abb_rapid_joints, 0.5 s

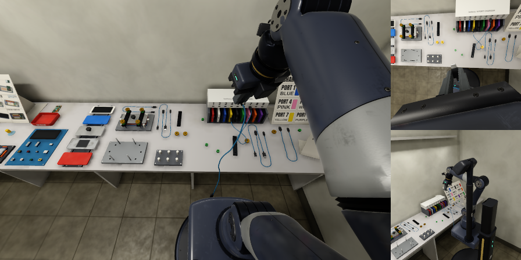R joints -1 -16 92 6 84 -15, 340 28 1267, 35 11 -93, 28 -96 0, 15. Torso joints 523. Base. Head 0 52. Camera 15 153 1541, 62 0 -79, 0 -100 0
MoveAbsJ [-1.0,-16.2,91.6,5.8,83.8,-15.0], vmax, fine, tool0;
g_MoveTo 14.8;
Set_torso [522.8];
Set_base [0.0,0.0,0.0];
Set_head [0.0,52.1];

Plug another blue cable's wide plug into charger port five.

MoveAbsJ [23.7,-12.8,84.1,8.5,98.3,-38.9], vmax, fine, tool0;
g_MoveTo 0.0;
Set_head [-0.2,51.9];
